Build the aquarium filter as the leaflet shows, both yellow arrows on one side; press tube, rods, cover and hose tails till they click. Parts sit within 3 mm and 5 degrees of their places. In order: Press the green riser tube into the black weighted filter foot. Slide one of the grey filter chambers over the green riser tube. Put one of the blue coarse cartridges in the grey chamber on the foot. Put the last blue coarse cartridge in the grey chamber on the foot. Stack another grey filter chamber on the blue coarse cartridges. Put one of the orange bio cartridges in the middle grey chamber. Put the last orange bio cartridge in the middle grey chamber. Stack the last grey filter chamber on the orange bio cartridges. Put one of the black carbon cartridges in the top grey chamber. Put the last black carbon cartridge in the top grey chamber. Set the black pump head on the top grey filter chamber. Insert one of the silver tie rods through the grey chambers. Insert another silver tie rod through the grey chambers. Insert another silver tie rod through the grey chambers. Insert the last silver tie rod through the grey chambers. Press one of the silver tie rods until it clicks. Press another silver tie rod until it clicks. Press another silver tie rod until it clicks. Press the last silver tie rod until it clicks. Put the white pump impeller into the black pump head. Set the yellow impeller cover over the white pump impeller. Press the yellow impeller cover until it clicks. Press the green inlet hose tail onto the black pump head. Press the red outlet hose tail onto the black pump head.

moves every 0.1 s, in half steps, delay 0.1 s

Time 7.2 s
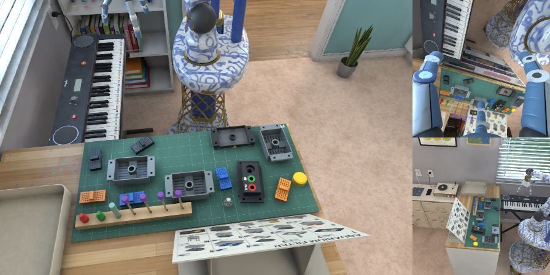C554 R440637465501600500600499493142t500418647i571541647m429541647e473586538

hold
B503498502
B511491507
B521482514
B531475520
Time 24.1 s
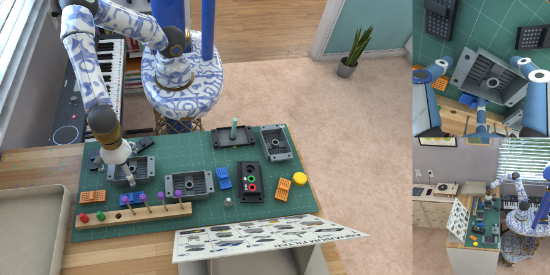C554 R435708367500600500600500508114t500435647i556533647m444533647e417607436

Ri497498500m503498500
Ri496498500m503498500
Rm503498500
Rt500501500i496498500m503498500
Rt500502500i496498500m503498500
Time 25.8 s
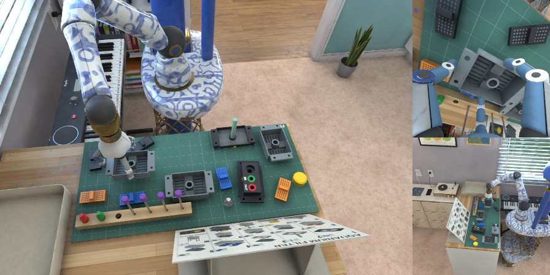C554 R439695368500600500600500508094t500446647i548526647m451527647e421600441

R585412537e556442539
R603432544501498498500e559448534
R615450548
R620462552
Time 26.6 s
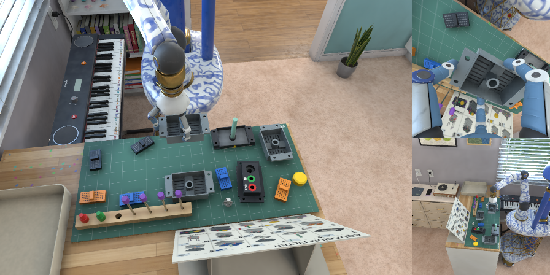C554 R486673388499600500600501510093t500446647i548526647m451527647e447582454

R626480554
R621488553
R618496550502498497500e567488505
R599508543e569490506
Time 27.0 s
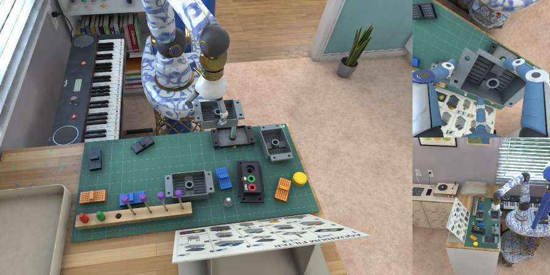C554 R512671400499600500599501510093t500446647i548526647m451527647e462578456

R567520528e557494505
R537524514e531500496
R515522504
R503516500
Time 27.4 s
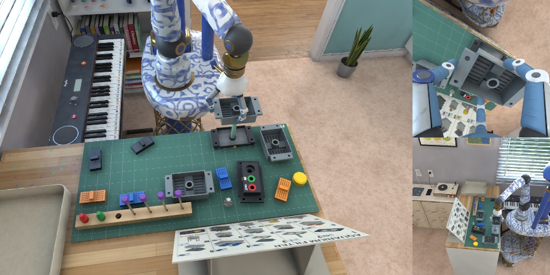C554 R521676404500600501599500510093t500446647i548526647m451527647e470578455

hold
R500502500
hold
hold
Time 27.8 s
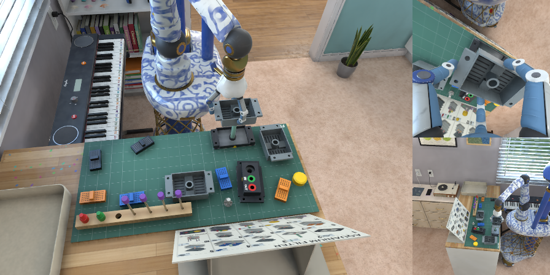C554 R521677404500600501599500510093t500446647i548526647m451527647e469578454

Ri479492498
hold
R500504500
R498514499
R498522499
R498526499
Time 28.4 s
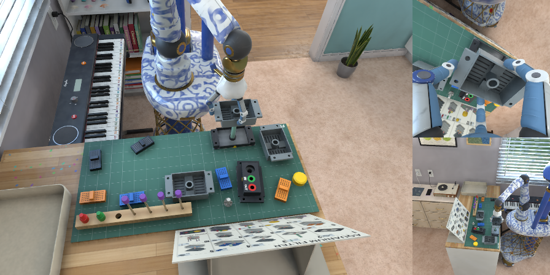C554 R521679403500600501599500510093t500446647i547527647m451527647e468578451

R500536500
R501552498
R501566498
R501574498
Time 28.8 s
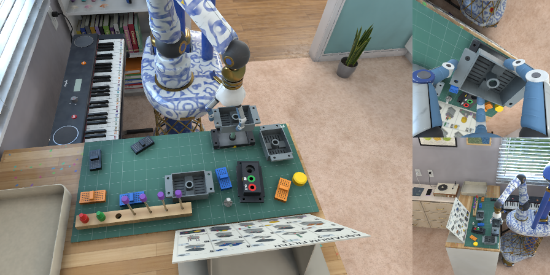C554 R521689404500600501599500510093t500446647i548527647m451527647e466582441

R501568498
R501552498e497524449
R500536500e492522458
R501526498e494518469
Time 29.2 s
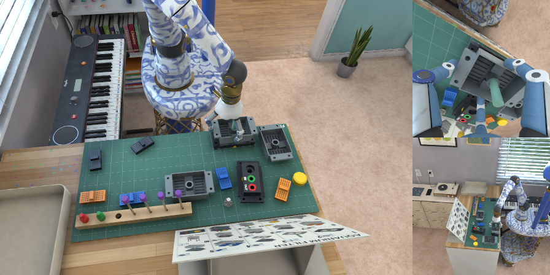C554 R521702404500600501599500511093t500446647i548526647m452527647e466587429

R501516498e496512482
Ri477491497m520492498e499506492
hold
hold
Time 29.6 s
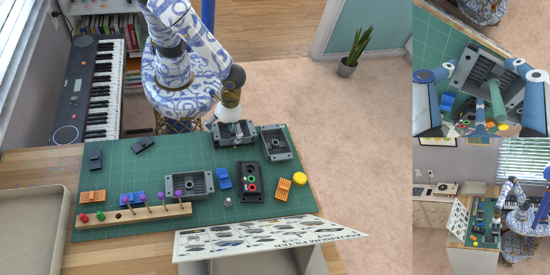C554 R521705404500600501599500510092t500447647i549527647m453524646e465588427

R500502497500500500500t500489499i507504500m492505500
Rt500486498i509505499m490506499
Rt500486498i510506499
R500500500t500493500i506504499m494503500
Rt500502501i499501500m500501500
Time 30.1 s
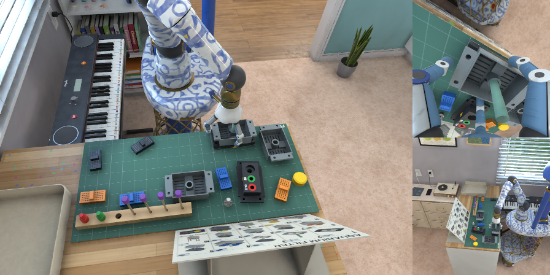C554 R521705403500600501599500510115t500433645i558531646m444530646e465588427

Rt500505502i495499501m503500501
Rt500505501m504500501
Ri497499500
hold
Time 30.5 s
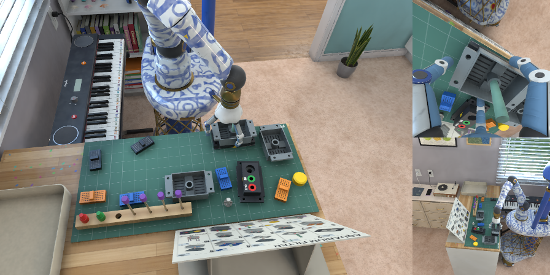C554 R521705403500600501599500510109t500437647i555531647m446530647e465588427

hold
Rm500501500
hold
Rt500501500i497499500m502499500
Rt500505500i495497500m504498500
R500498500
R500490500t500504500i500500501m504498500
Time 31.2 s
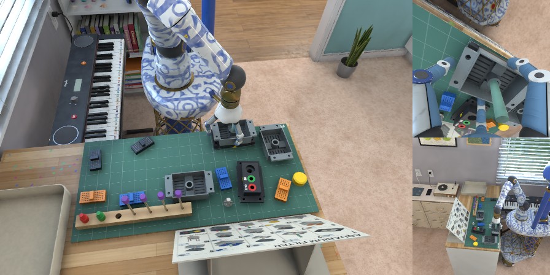C554 R521705404500600501599500510101t500442647i551529646m450529647e465588427

R500482500t500502500i501501500m504498500
R500482500t500502500m504498500
R500488500t500502500m499500500
Rt500503500
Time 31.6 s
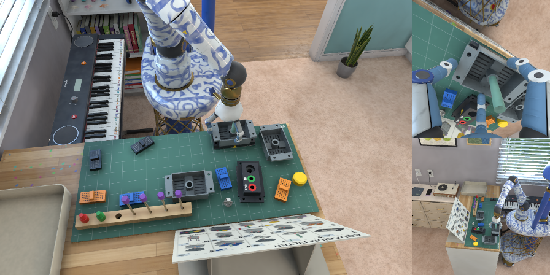C554 R521702404500600501599500510098t500444647i552530646m452528647e464587429

Rt500503500
hold
Rt500502500
Rt500502500
Rt500497500
Rt500502500i492495501m507496500
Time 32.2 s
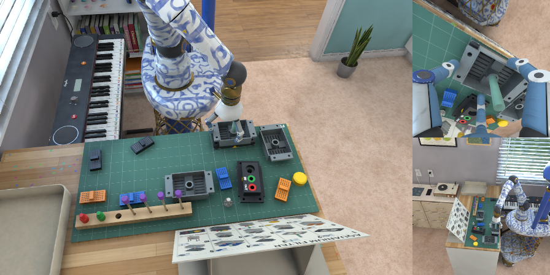C554 R521702404500600501599500510097t500447647i552530646m451528647e464587429

Rt500504500i491495501m509495500
Rt500506500i490494500m509495500
Rt500491500i505503500m493504500
Rt500486499i509505500m490506500
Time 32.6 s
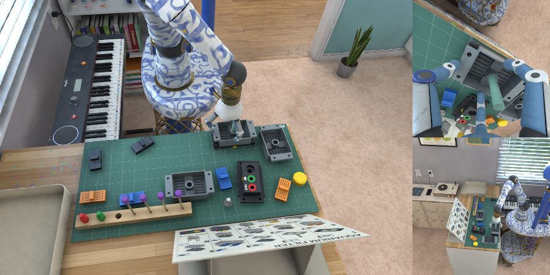C554 R521701404500600501599500510089t500448647i547526647m455525647e464587429

Rt500486498i509506499
Rt500493500i507505499m493504499
Rt500500501i501501500m498501500
Rt500503501i498499500m501500500
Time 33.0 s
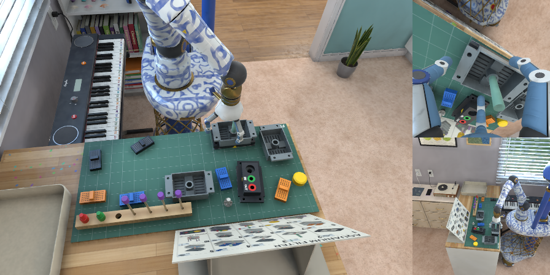C554 R521702404500600501599500510112t500435647i556532647m445531647e464587429

Rt500504500
hold
Rt500501500
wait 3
R498474499t500505500i495497500m504498500
R492450494499502502500t500510500i490494500m509495500
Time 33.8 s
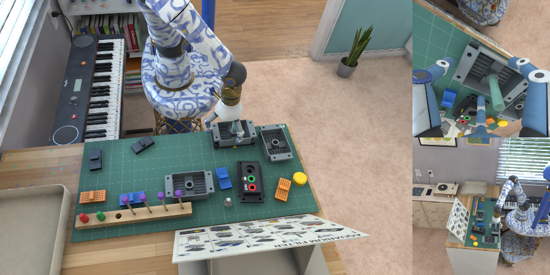C554 R521700403500600501599500510106t500439647i553530647m447530647e464586431

R469442478499508502500t500511500i489494500m510494500
R443446460500518500500t500508500i489494500m510494500
R418460440501536498500t500505500i490494500m510494500
R402476427500552500500t500504500i490494500m510494500
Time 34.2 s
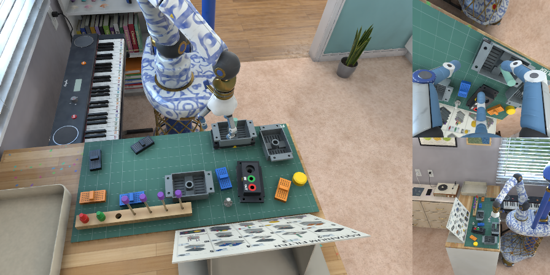C554 R510689395500600500600500496078t500451647i539523647m460523647e457583440

R395490420500564500500t500506500i490494500m510494500
R394500418502572501500t500510500i490494500m511494500e479508491
R394506418499574502500t500512500i490494500m511494500
R395508420498574503500t500512500i490494500m511494500
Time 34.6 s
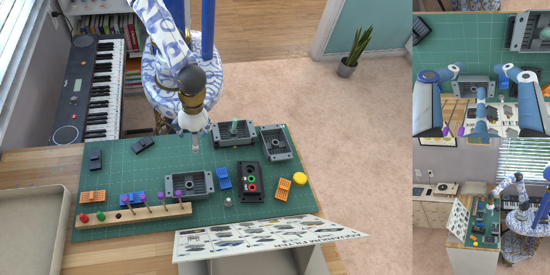C554 R488688378501600501585499447053t500461647i528516647m472516647e451585438

R394510421499576502500t500512500i496497500m505497500
R394510418499576502500t500512500i495497500m505497500e460534461
R394512418499572502500t500511496i484491493m516491493e445546457
R395518420498568503500t500501500i498499500m502499500e436556455
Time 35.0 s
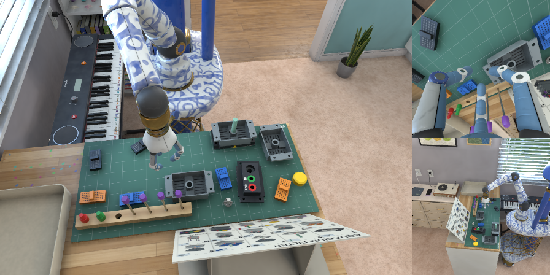C554 R465690360501600501545500411028t500476646i518510645m482510646e442593430

R400526423498554503500t500504499i496498498m505497498e442560454
R411532432499538502500t500517493i483490490m518490489e447564458
R436536452499522502500t500499501i504502502m496502502e461554469
R461538472t500494503
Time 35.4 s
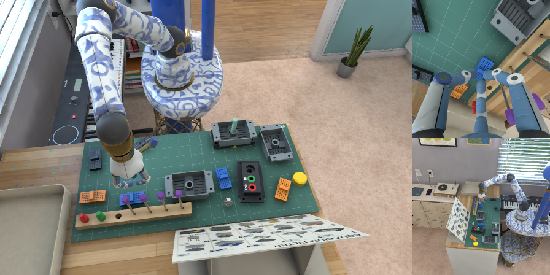C554 R446696347501600501516500401004t500486642i508504641m493504641e430606421

R484528488m487508506
R497518495
R501510498
R502506501
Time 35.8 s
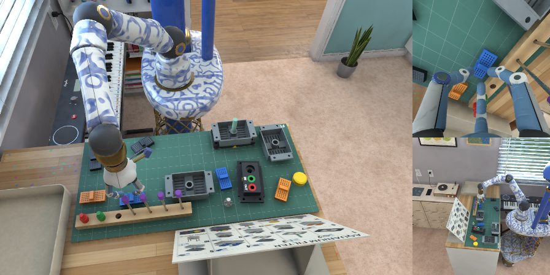C554 R444700345500600500515500401030t500477647i520511647m480511647e429609419

hold
R500500500
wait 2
R500520503500502500500
R499538507e485516496
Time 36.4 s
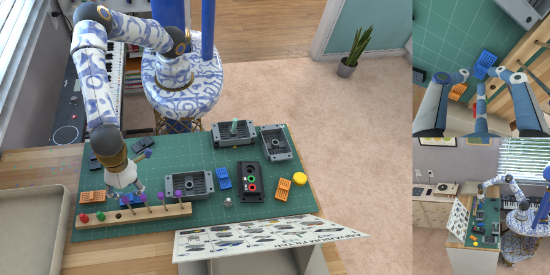C554 R444701345500600500515500401030t500477647i520511647m480512647e429610419

R499538504e481520498
R499528502498500499500e484518498
R502522501e490514497
R500516500
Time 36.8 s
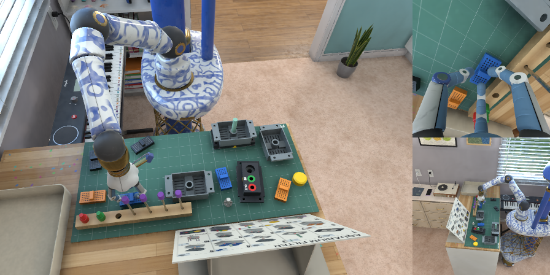C554 R444709346501600500515499401030t500477647i520511647m480512647e426614418

R500508500
R500502500
hold
hold
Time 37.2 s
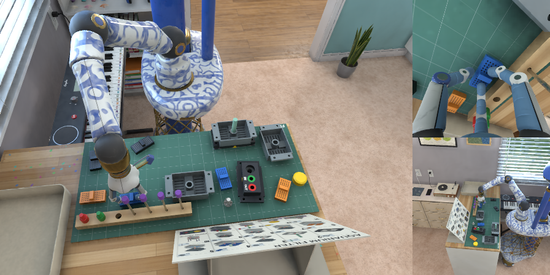C554 R444710346501600499515499401030t500477647i520511647m480512647e425614417

Rt500505500i495498500m504497500
hold
Rt500505500i495498500m505497500
Rt500505500i495497500m505497500
Rt500505500i496497500m505498500
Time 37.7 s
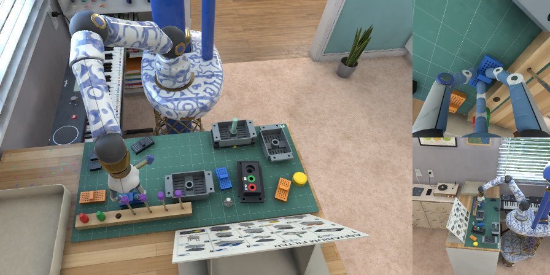C554 R444710346501600499515499401018t500483647i514508647m485508647e425614417

Rt500505500i495497500m505498500
Rt500505500i500500499m505497500
Rt500501500i498499499m502499499
Rt500506496i489494494m509495494
Rt500512493i481489489m516490489
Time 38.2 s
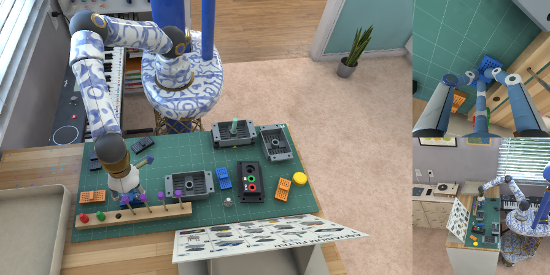C554 R444710346501600499515499401012t500487647i514508647m488507647e425614417

Rt500511494i483491491m515492491
hold
R500486500
R502464501t500511494
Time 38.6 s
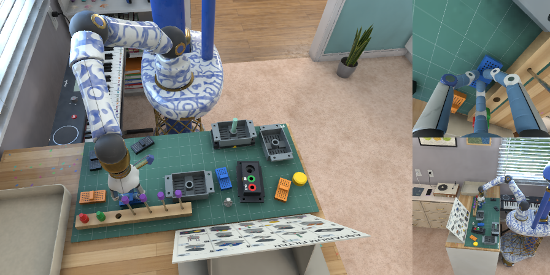C554 R444710346501600499515499401009t500488646i511506646m489505646e425614418

R514440511500494500500i484492490m516493491
R533422526500486500500
R556420545500472500500t500512494i482491489m518492490
R578436562502454501500t500513493i480490488m520491488
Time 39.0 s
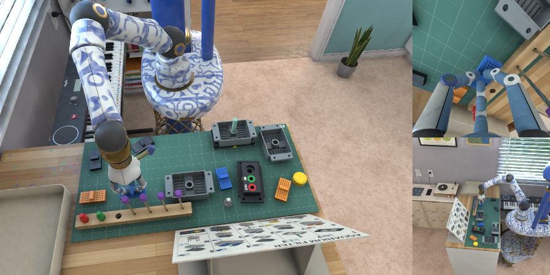C554 R449696350501600499522499402009t500488646i511506646m489506646e428605425

R592456573502440501500t500514492i479490487m521490487
R599472578503430500500
R600482580501426498500
R602488581501426498500
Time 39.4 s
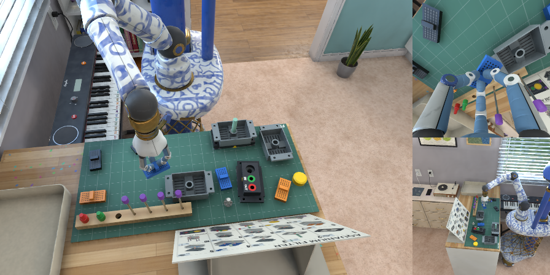C554 R469688365500600499563499423008t500489645i511506646m489505646e432596433

R602490581503426500500
R603492579503426500500
R603496579503428500500
R603498582503430500500
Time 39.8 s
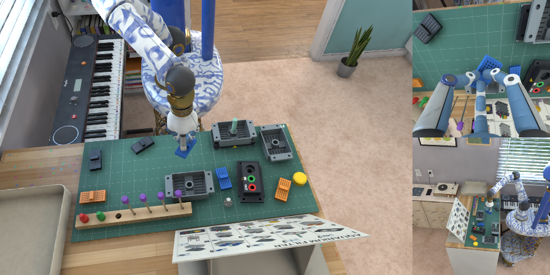C554 R491686383500600499594500467008t500489645i511506646m489505646e436594433

R602502581501438498500
R596510576502454497500
R577520561502472497500
R553528539501486498500
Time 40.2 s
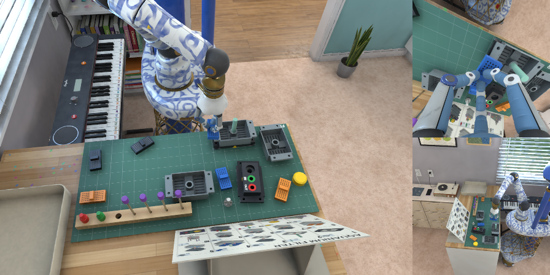C554 R512687399500600500600500506008t500489645i511506646m489505646e444593428

R528528522
R511524509m521491487
R503516502
R500508500501500498500
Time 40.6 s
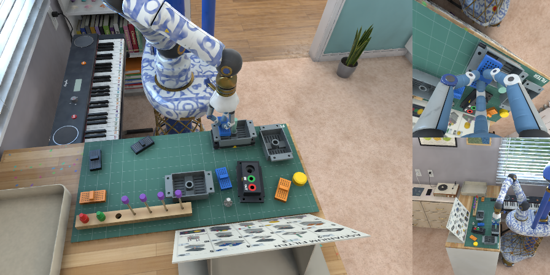C554 R517693403500600500600500510008t500489645i511506646m489506646e448593425

hold
hold
R504512501502498494500
R508524503506496489500
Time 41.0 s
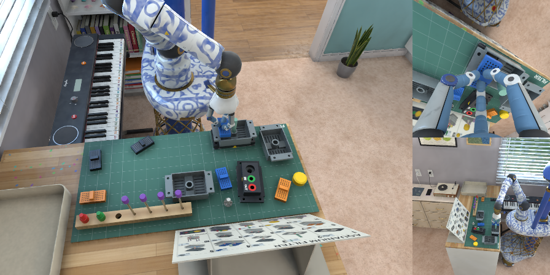C554 R517694403501600501599499510008t500489645i511506646m489506646e448594424

R503526502t500513493i478491486m521492487
R502520501
R502516501
R500514500
